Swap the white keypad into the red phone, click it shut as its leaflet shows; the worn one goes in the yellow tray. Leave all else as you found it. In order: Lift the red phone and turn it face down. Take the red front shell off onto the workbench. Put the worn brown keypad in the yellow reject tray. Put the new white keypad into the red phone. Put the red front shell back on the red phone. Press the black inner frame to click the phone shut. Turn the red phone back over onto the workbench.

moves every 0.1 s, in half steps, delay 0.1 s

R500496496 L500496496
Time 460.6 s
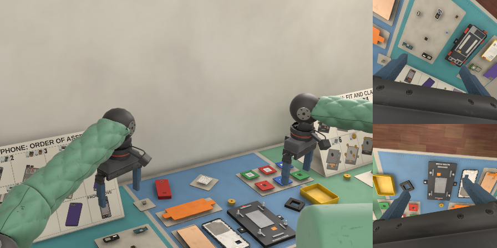C524 R589682562500600500432500427110e704624508 L463686532500600500432500427110e422646413

R500494496
R500490498e493500513 L500490498e507500513
R502482498e493492513 L500482498e509492511
R502476496e493486511 L500476496e507484511
R500470496e493482513 L500472496e507482511
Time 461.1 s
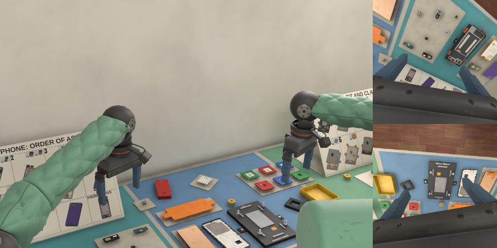C524 R590680562500600500432500427110e705622508 L463683532500600500432500427110e422644413

R500462496e493474513 L500462496e507474513
R500458496e493468513 L500458496e507468513
R500452496e491464513 L500452498e507462513
R500446496e491462513 L500448498e509460513
R500446496e491464511 L500446496e509462513
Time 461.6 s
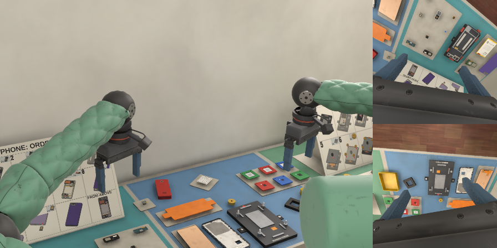C524 R589669562500600500432500427110e705613508 L463673532500600500432500427110e422634413

R500452498e491466513 L500450496e509466513
R500454498e493468513 L500454496e509466513
R500458496e493468513 L500460498e507468513
R500456496e493466513 L500456498e507466513
R500454496e493464513 L500454496e507464513
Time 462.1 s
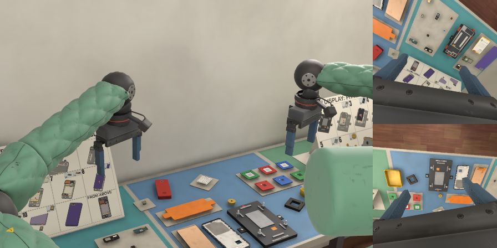C524 R589657562500600500432500427110e704601508 L463660532500600500432500427110e422622413

R502454496e493464513 L500454496e507462513
R502454496e491464513 L500454496e509464513
R500454496e491466513 L500456496e509466513
R500458496e490468515 L500458496e509468513
R500456496e490466515 L500456496e509466513
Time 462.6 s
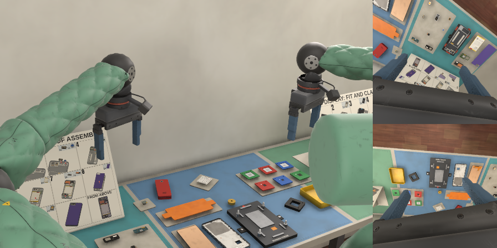C524 R590645562500600500432500427110e705589508 L463649532500600500432500427110e422611413

R500454496e490466515 L500454498e509464513
R500452496e491466513 L500454496e509464513
R500460496e490470515 L500460496e509470513
R500460496e490470515 L500460496e509470515
R500460496e490468515 L500460496e509468515
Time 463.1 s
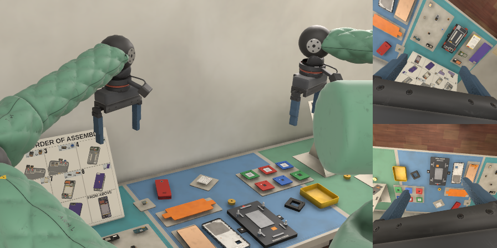C524 R589634562500600500432500427110e705578508 L463637532500600500432500427110e422599413

R500456496e491466513 L500456496e509466515
R500454496e491466513 L500454496e509466515
R502456496e490470515 L500458496e509468515
R502458496e490470515 L500460496e509468515
R500456496e490468515 L500456498e509466515
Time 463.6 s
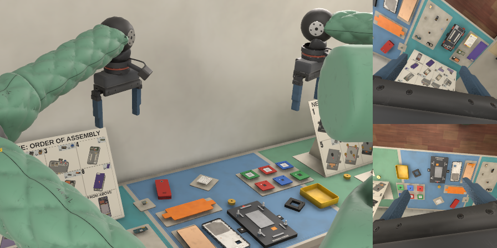C524 R590622562500600500432500427110e705567508 L463626532500600500432500427110e422588413

R500454496e490466515 L500454496e509466515
R500454496e490464515 L500454496e509464515
R500454496e490464515 L498456496e509464515
R500456496e490466515 L500456496e509466515
R500454496e490466515 L500454496e509466515
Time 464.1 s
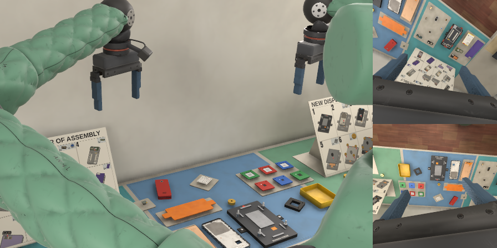C524 R589611562500600500432500427110e705556508 L463615532500600500432500427110e422577413

R500452496e490464515 L500452496e511462515
R502454496e490466515 L500454496e511464515
R502454496e490466515 L500454496e509464515
R500454496e490466515 L500454496e509464515
R501456494e488466515 L500456496e511466515
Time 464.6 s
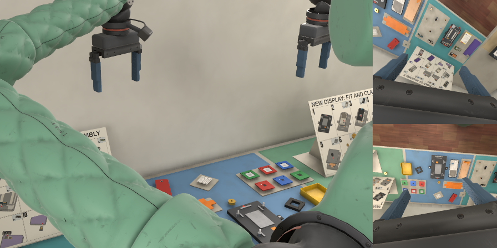C524 R590599562500600500432500427110e705544508 L463603532500600500432500427110e422565412

R501460494e490470515 L500460496e511470515
R500460496e490472517 L500462496e509472515
R500460496e490470517 L500462496e509468515
R500468496e490470517 L500468496e509472515
R500474496e490480517 L500474496e509480515
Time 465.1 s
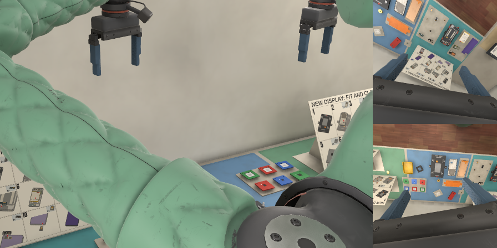C524 R589589562500600500432500427110e705533508 L463593532500600500432500427110e422554412

R500480496e490490517 L500480496e509490515
R501488494 L500488496e510502517
Le511504515
hold
R502494496
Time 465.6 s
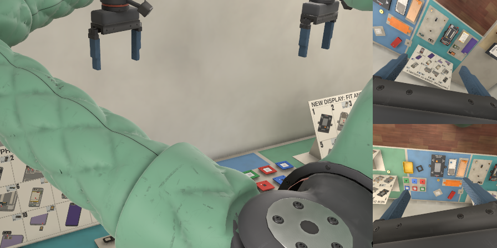C524 R589586562500600500432500427110e705529508 L463590533500600500432500427110e422550412

hold
hold
E507507
E528530
E557561
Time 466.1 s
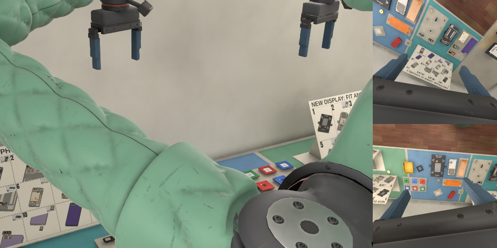C524 R590586562500600500432500427110e705528508 L463590532500600500432500427110e422550412

E582586
E591595
E578581
E548551
hold
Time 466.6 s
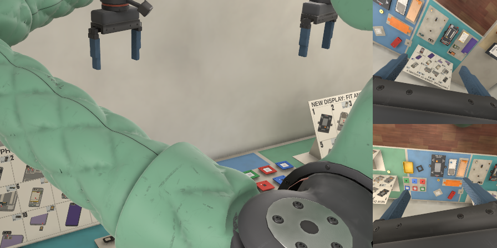C524 R589586562500600500432500427110e705528508 L463590533500600500432500427110e422550412

hold
hold
hold
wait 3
R500496496 B502496500
B504491500
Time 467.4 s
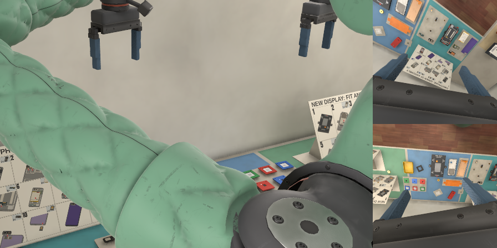C524 R590586562500600500432500427110e705528508 L463590533500600500432500427110e422550412

B507485500
B510479500
B512473500
B514468500
B516466500
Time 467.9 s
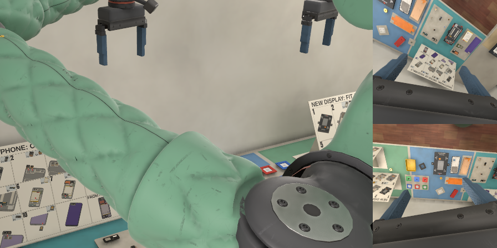C524 R592586570500600500432500427110e708529518 L465590540500600500432500427110e426550424

B517462500
B518459500
B519459500
B518459499
B518460499
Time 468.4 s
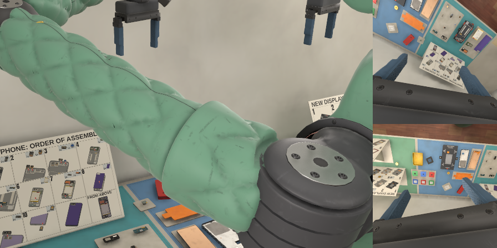C524 R600586594500600500432500427110e715528540 L473590564500600500432500427110e432550445

B518460500
B517463500
B515466500
B513470500
L500496493 B511477500
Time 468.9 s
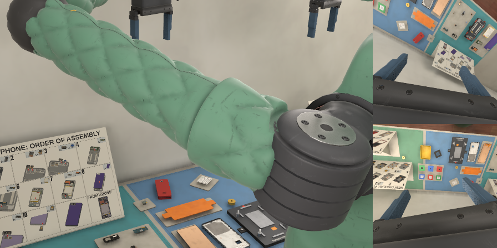C524 R608586616500600500432500427110e723528561 L481590586500600500432500427110e440550466

B508482499
B505488499
B503494500
hold
hold
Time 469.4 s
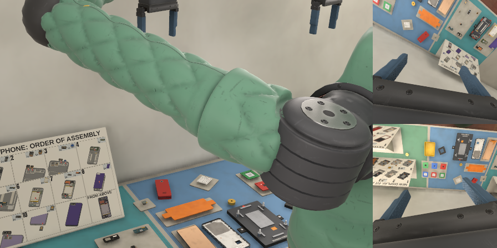C524 R611586625500600500432500427110e726528570 L484590595500600500432500427110e442550474

hold
hold
R501506498500492500460 L504522505500504500460
R499514494500482500460 L503548509500508500460
R495520492500474500460 L501574513500510500460
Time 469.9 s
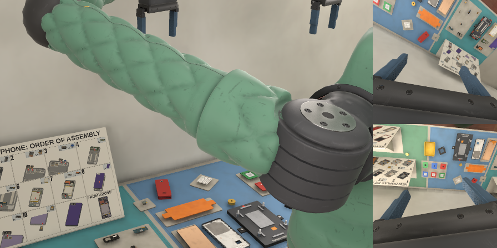C524 R611587624500600500433500425110e726529570 L484592596500600500431500428110e443551476

R494522491500468500462 L500586514502512501462e510550528
R491524487500466500500 L503594514502514501500e512552526
R493524488502464501500 L503594514500514500500e516560531
R493524488502464501500 L505596515500514500500e519562534
R493526488500464500500 L505598518500516500500e522560533
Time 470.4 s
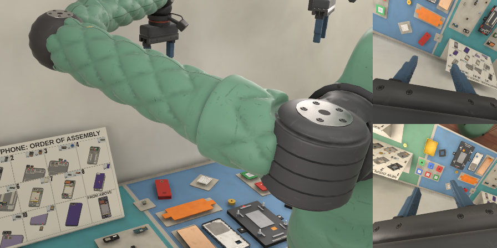C524 R609594623500600500459500409062e726536574 L485616601500600499423499436070e443564480

R494526491500464500500 L505596518502514501500e523558534
R494528491500464500500 L505600518503514499500e523564534
R492526490500464500500 L505596518501514498500e528562534
R493524488502464501500 L504596517500514500500e533560538
R493526488502466501500 L502598516502514501500e532566532
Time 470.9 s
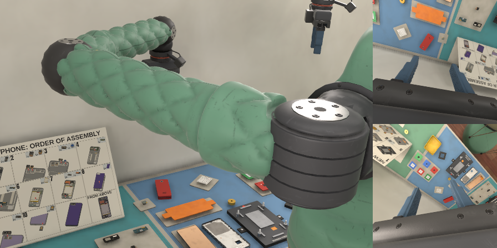C524 R607602622500600499492499400062e726542577 L486644607500600499415500448066e447579485

R493526488500464500500 L505596518502516501500e536566533
R492526490500464500500 L505596518502516501500e539562535
R494526491500464500500 L504596519500514500500e544558535
R494528491500464500500 L503598518500514500500e549564539
R494526491502466501500 L504596517502514501500e550564537
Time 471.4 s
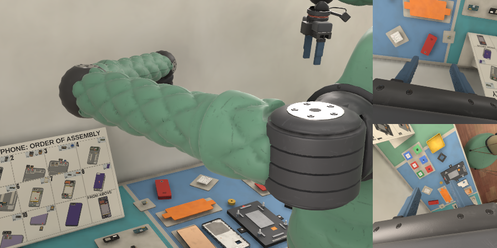C524 R604611620500600499527499404062e725548580 L487672613500600499408500460066e454594492

R493526488502464501500 L505598518503514499500e554566535
R493526488501464498500 L504596517502514501500e558566532
R492526490500464500500 L505598518502516501500e566568538
R494528491500464500500 L505596518502514501500e571564538
R494526491502464501500 L505588515502512501500
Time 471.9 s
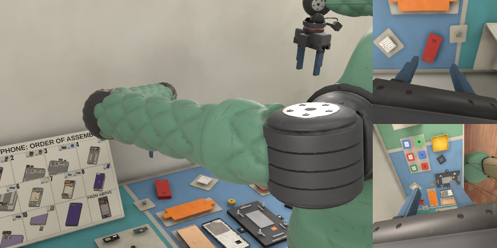C524 R602618618500600500555500416062e724554583 L488698618500600499404500472066e464610498

R492526490502466501500 L503576514502512501500
R492524490500468500500 L502560508500510500500
R494522491500470500500 L502538504500506500500
R497514493502478501500 L502514501
R498508492500486500500
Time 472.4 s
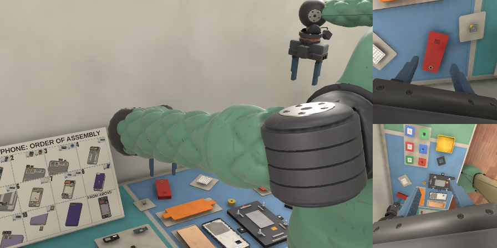C524 R600627617500600500580500440062e722559586 L489720622500600499401500483066e476621503

R500502493500492500500 L499494494502500501500
hold
hold
L501496498
hold
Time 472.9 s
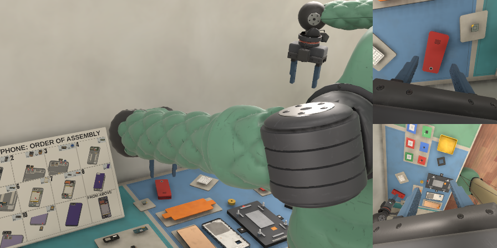C524 R600629616500600500584500446062e722560586 L489721622500600500401500483066e476622503

hold
R500494496 L500494496
R502492494 L502492494
hold
L500494496
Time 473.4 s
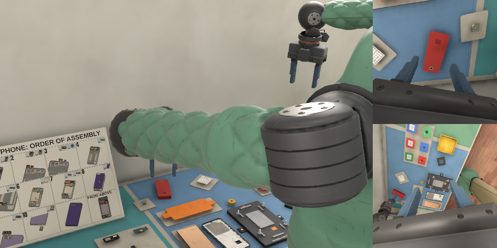C524 R600628617500600500584500446062e722560586 L489720622500600500401500483066e476622502

hold
hold
L501516498
L500534496
L500540496
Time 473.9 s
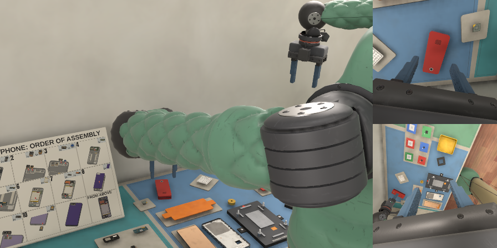C524 R600628616500600500584500446062e722560586 L489723623500600500401500483066e477623503

L500540496e556528524
L502534497
L499520497
L500514496
L500512496
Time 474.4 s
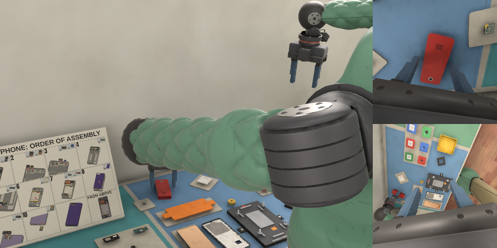C524 R600628616500600500584500446062e722560586 L489733623500600500401500483066e483628504

hold
hold
hold
L500496496
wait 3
L500494496501502498460
L500494496501502498460
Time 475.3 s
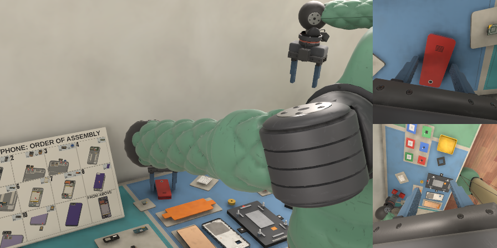C524 R600628616500600500584500446062e722560586 L489735623500600500401500483066e485629505

L500496496500500500460
L500496496500498500490
L500496496500500500490
L500496496502500501490
hold
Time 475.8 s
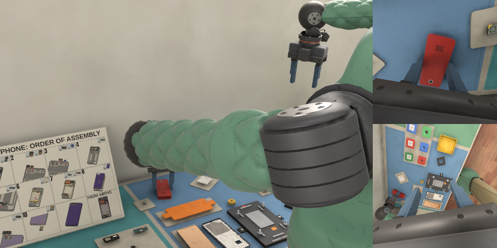C524 R600628616500600500584500446062e722560586 L489734623501600500401501484048e484630504

L500496496500500500500
hold
hold
hold
L500474496
L502450494
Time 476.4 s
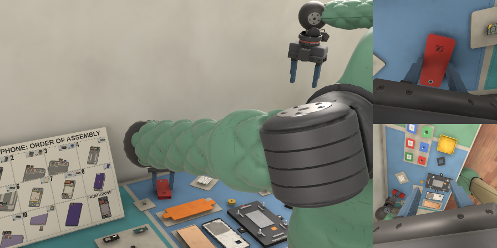C524 R600628616500600500584500446062e722560586 L489734623500600500401500484048e484630504

L499432490502500501500
L501426484504500500500e467464493
L506416483516502501500e443456478
L510418485527502503500e436460463
L507428497534502503500e446472465
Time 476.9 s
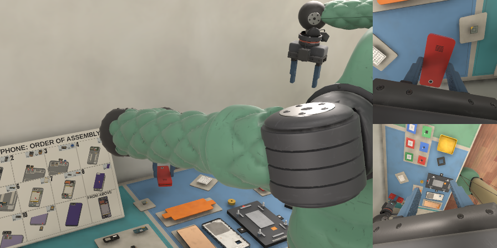C524 R600628616500600500584500446062e722560586 L490717620499600506401500484048e469619498

L509440513537504505500
L509446523537504505500
L509446527539504506500
L509446527540504504500
L508442524539502506500e487498487
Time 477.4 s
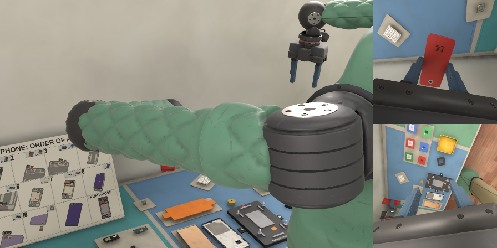C524 R600628616500600500584500446062e722559585 L492701625495592539401500487048e455611488

L509438523539502506500e490500489
L512436522539502506500e493510488
L514436519539502506500e495524485
L517432518541502507500e498534484
R502496497 L517432514540502509500
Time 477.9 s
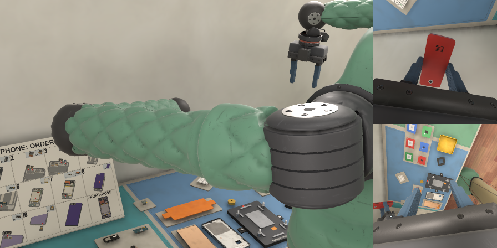C524 R600628616500600500584500446062e722559586 L495685632491571570401498489048e449612481

L520432510538502508500
L520430506541502507500
L522430502541502507500e515566481
L523430501540502509500e520566484
L525430497540500509500e526572486
